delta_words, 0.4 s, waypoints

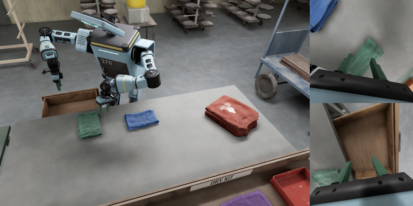R -734 1040 1354, 3 99 -12, -27 12 96, 59. L -337 1041 1087, -20 96 -19, -65 -27 -71, 54. Base. Camera 2004, 2 66 75, 100 -3 0

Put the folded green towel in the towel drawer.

R right 5 up 4 tipnear 3 cw 2 tipright 6 L right 23 down 4 near 64 tipnear 2 cw 28 tipleft 1 B500500500
